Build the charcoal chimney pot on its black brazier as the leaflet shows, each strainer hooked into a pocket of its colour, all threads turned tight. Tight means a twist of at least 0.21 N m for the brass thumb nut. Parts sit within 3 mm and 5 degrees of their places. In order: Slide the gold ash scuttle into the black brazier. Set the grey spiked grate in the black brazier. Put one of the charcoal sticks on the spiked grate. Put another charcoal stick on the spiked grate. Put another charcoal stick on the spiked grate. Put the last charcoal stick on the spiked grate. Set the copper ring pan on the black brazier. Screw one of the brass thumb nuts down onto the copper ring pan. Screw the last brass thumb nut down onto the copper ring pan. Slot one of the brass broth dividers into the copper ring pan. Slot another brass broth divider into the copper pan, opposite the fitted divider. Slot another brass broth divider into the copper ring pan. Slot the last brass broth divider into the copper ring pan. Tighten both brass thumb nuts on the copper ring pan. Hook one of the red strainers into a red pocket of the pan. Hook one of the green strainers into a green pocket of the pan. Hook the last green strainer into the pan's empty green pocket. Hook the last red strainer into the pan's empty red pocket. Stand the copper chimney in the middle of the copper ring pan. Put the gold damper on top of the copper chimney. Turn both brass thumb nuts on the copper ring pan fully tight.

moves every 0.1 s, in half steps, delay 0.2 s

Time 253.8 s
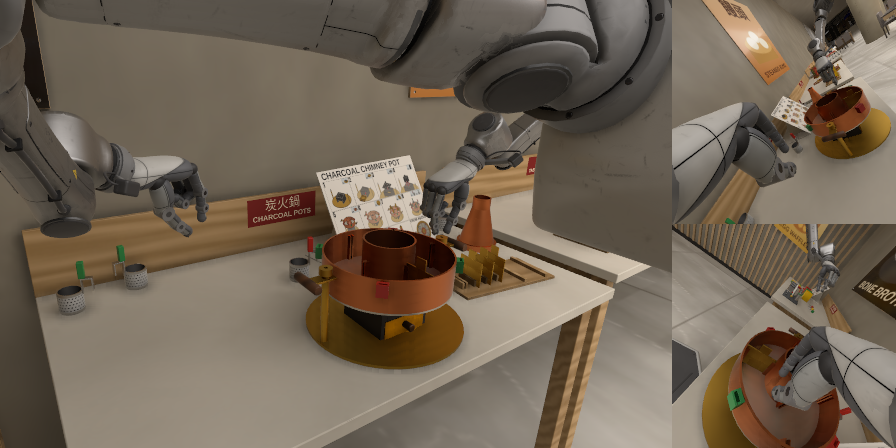C521 R557590489491599493414489450008t516533634i517568636m507547580r489543571e653496512 L441569427521591537455542422008t516467634i517433636m507453580r489457571e441490321

R564500588501504498500
R565502589503504500500
R564504590503504500500
R564514588501504498500
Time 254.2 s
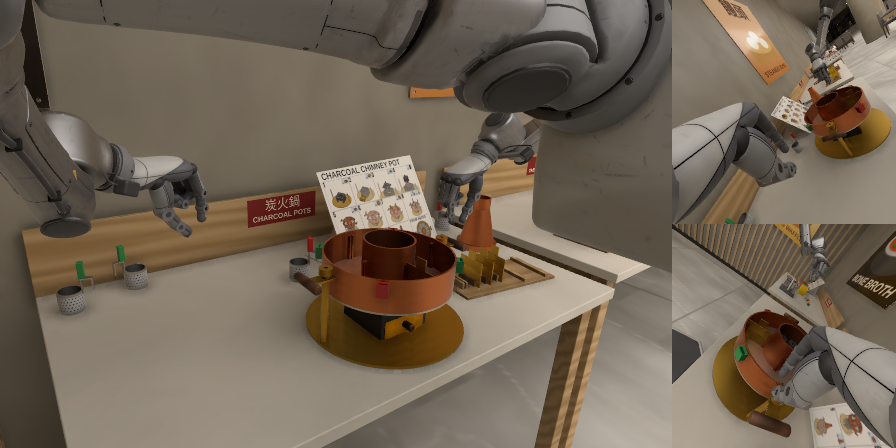C521 R570590508492599494413490452008t516533634i517568636m507547580r489543571e665497508 L441569427521591537455542422008t516467634i517433636m507453580r489457571e441490321

R560524585501504498500
R555544579501504498500
R547560567503504500500
R532568543504504498500
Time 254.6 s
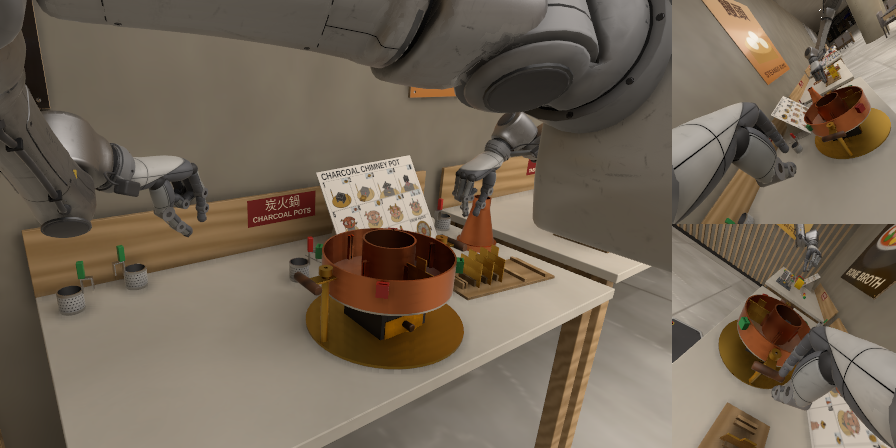C521 R583593528492600494411490454008t516533634i517568636m507547580r489543571e669500506 L441569427521591537455542422008t516467634i517433636m507453580r489457571e441490321

R517564521
R506546505
R503528500
R500514497
